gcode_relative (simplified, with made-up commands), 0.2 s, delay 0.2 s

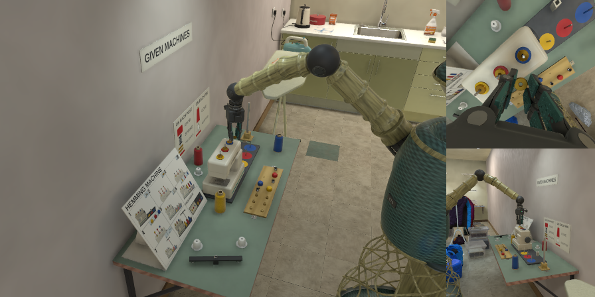R 737 -554 1036, 0 1 -100, -98 -20 0, 23. Base. Camera 921 979 1933, -7 -84 -54, -100 7 2

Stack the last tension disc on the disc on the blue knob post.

G91 G1 X2.3 Y-9.8 Z-5.8 A0.0 B0.0 C0.0 S0.1
